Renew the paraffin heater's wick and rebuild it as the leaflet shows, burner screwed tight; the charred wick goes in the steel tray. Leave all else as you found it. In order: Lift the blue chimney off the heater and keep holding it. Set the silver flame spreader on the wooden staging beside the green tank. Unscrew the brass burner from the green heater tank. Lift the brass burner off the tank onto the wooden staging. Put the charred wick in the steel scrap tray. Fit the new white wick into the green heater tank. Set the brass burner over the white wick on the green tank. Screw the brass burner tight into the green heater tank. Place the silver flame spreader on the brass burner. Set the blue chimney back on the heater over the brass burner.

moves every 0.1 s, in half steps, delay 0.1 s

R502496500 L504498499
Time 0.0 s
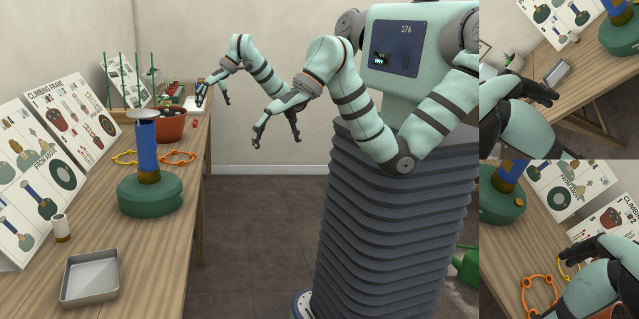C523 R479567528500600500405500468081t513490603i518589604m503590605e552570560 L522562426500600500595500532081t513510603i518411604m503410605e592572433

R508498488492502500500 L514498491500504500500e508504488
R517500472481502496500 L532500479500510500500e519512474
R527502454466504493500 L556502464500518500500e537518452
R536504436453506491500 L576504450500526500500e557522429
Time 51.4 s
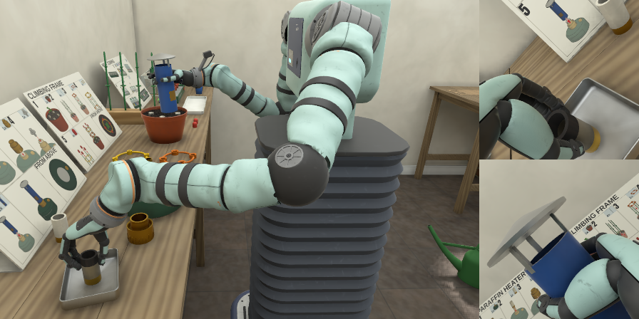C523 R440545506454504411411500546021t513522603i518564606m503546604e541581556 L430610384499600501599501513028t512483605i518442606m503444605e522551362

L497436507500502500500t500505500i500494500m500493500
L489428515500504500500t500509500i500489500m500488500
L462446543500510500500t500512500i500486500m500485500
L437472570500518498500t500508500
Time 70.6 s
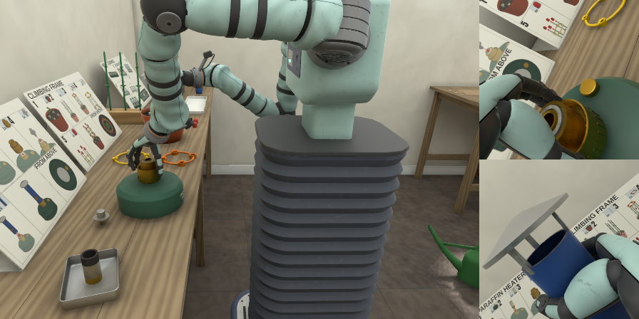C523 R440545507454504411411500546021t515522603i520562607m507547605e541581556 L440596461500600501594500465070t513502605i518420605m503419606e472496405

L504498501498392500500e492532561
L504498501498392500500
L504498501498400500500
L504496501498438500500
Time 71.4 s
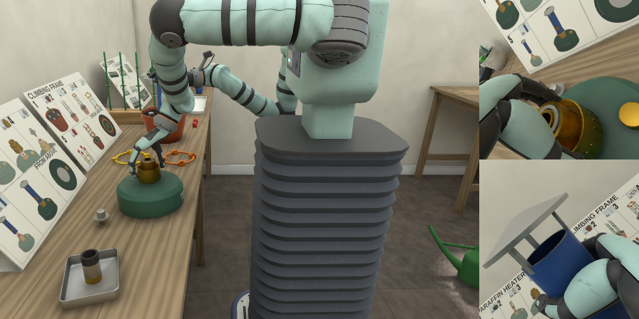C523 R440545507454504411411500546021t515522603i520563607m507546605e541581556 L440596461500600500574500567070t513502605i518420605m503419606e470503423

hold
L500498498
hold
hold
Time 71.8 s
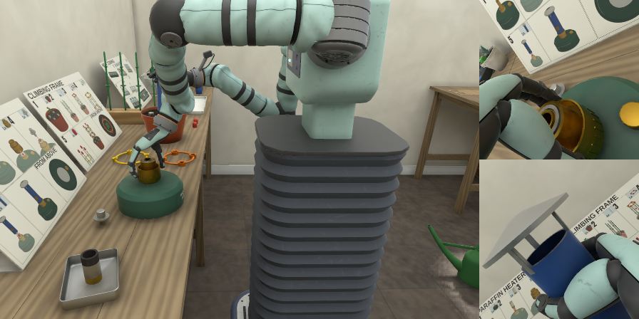C523 R440545507454504411411500546021t515522603i520563607m507546605e541581556 L440596461500600500574500567070t513502605i518420605m503419606e470503423

Rt502520495m497485493
hold
hold
Rt501521495m500488495 Lt500496500i500505500m500504500
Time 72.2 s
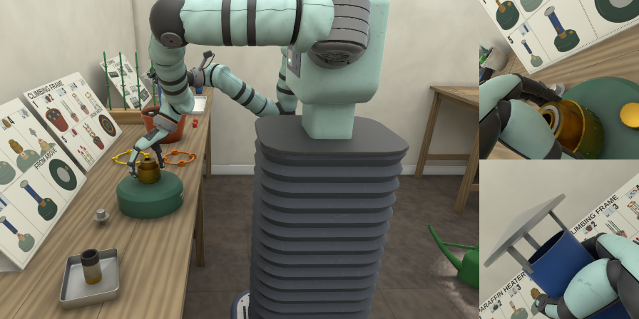C523 R440545507454504411411500546020t515521603i519563607m504546605e541581556 L440596461500600500574500567070t513502605i518420605m503419606e470503423

hold
Rt500521494i500495499m501491496 Lm500504500
Lt500497500i500505500m500505500
Lt500497500m500505500
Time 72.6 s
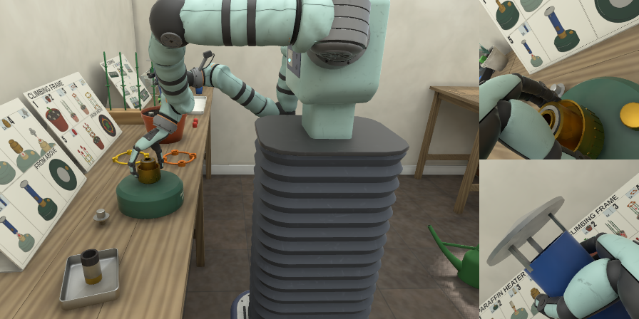C523 R440545507454504411411500546021t516521603i519564606m501545605e541581556 L440596461500600500574500567062t513498605i518425605m503423606e470503423

Rt499520495 L502498498500502500500t500497500i500505500m500505500
Lt500502500i500500499m500505500
Li500499500m500505500
Lt500497500i500502500m500501499
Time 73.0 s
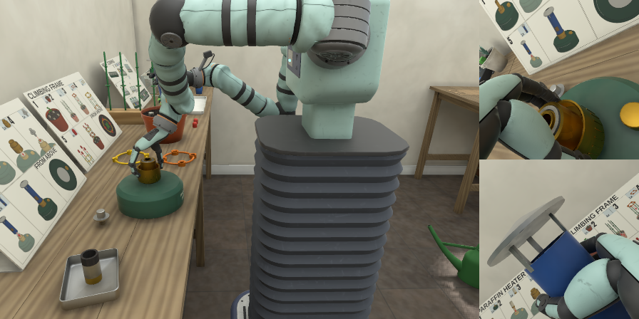C523 R440545507454504411411500546020t514522603i519563606m501546605e541581556 L440596461500600500575500567057t513498605i518428605m503428606e470503423

L504496499500508500500t500488500i500508500m500503499
L504496499500546500500t501480499i500513499m500506499
L502498500500586500500t501479499i500514499m501508499
L502498498500604500500t501479498i499514499m501509499e504492422
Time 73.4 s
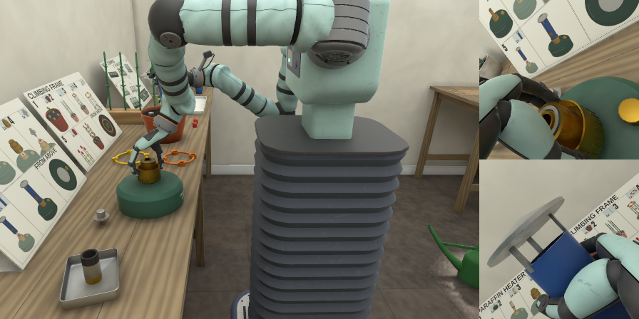C523 R440545507454504411411500546020t514522603i519563606m501546605e541581556 L440596461500600500584500555054t513496605i518429605m503429605e470502420

Rt499520494m503489495 L504496497502608500500t501478498
L504498497502608500500e512484428
L502498498502608500500i500514498
Rt500519495i500496500m501487494 L502496498502608500500e509478465
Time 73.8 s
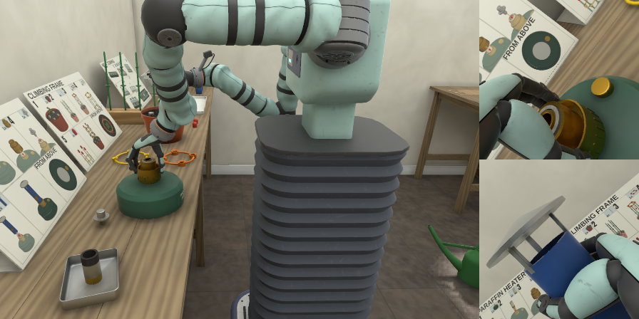C523 R440544507454504411411500546020t513522603i519562606m504547605e541581556 L440597461500600500598500479053t514496605i517430605m503430605e472500404

L502496498502610500500
Rt501519495m499485493 L502498498502610500500
Rm497487494 L501498496502608500500
Rm498485493 L501496496500608500500
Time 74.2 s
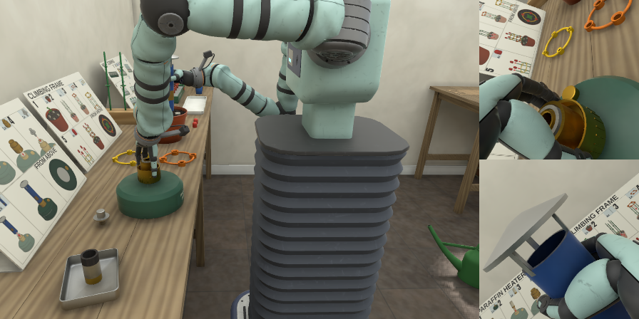C523 R440545507454504411411500546020t513522603i520562606m507547605e541581556 L440597461500600500551500414053t514496605i518430605m503430605e473496400

L499496496500608500500
L499498496500608500500t498479498
Rt502520495m502489496 L499498496500606500500
Rt501520495m503491497 L500496498500606500500e494556573
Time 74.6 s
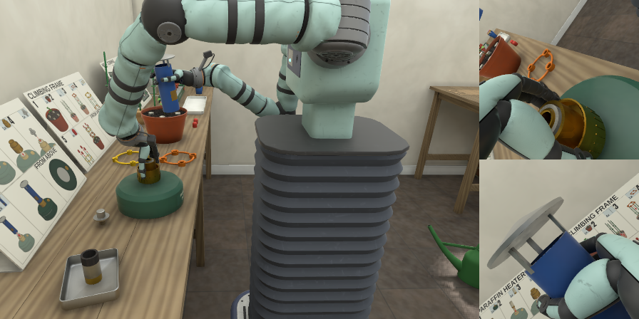C523 R440545507454504411411500546020t513522603i519562606m501545604e541581556 L440597461500600500472500404053t514495605i518429605m503430606e471501408

L500496500498600500500
Rm502488495 L500496500498562500500
hold
Ri499496500m501487494 L500496500500504500500
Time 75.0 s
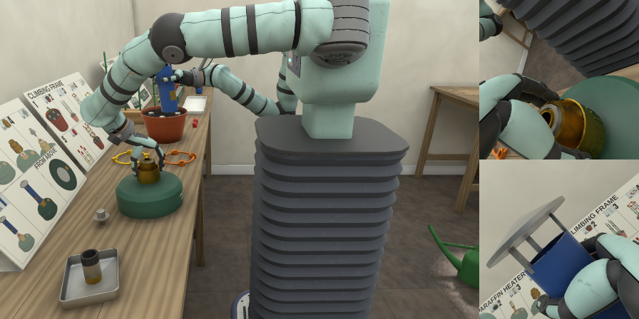C523 R440545507454504411411500546020t513522603i520562606m503546605e541581556 L440597461500600500419500442053t513495605i518429605m504430606e471510422

hold
hold
Lt500484499i499511499m500507499
Rt501520495m499486493 L500496500500498500500t500495500i500504500m500502500
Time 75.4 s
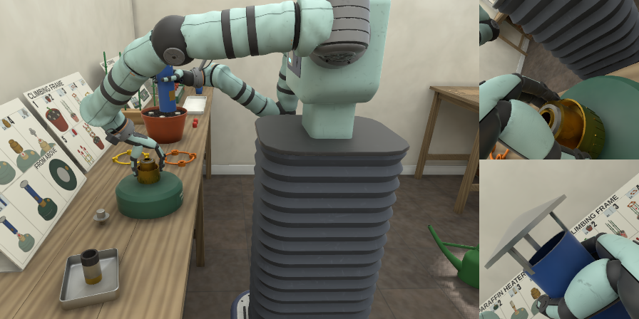C523 R440544507454504411411500546020t513521603i520562606m505546605e541581556 L440597461500600500417500444053t513495605i518429605m504430606e471511423

Lt500501500i500499500m500499500
L500496500500490500500t500501500i500499500m500499500
Ri500495500m502489496 L500498500500452502500t500502500i500499500m500498500
L500498500500414502500t500502500i500498500m500498500
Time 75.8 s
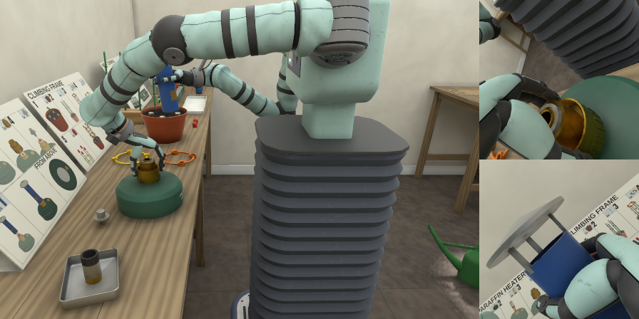C523 R440545507454504411411500546020t513521603i519563606m502545604e541581556 L440597461501600500419501441057t513497605i519427605m503428606e471511422

L502494498500396500500t500505500i500493500m500493500
Rm499486493 L503494495502390500500t500505500i499492500m500492500
L502494498502390502500t500503500
L500494500502392502500i499498500
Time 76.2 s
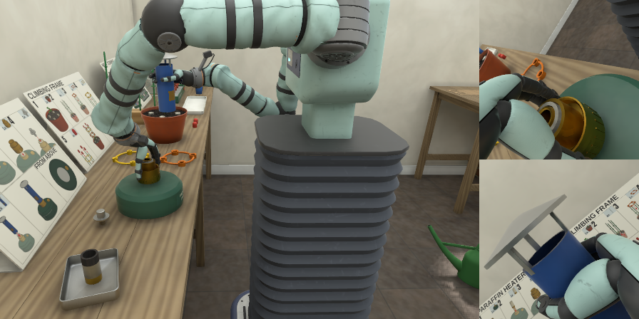C523 R440545507454504411411500546021t513521603i520562606m506546605e541581557 L440597461500600499478500402068t513501605i519421605m503422606e471502405

Rm497488495 L502496502502392500500
L502496502500390500500
Rt502520495m499487494 L502498498500390500500
Rm502489496 L502498498500392500500e495500524
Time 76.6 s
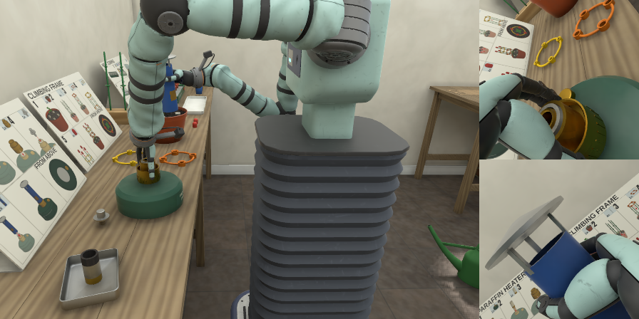C523 R440545507454504411411500546020t513521603i519562606m502545605e541581556 L439597461501600500557500417071t513502605i518419605m504419606e473495401

L504498497498392500500
Rt500521495m503491496 L504498499498392502500e489514557
L504498501498392502500e490532553
Rm503489495 L502496502498392500500
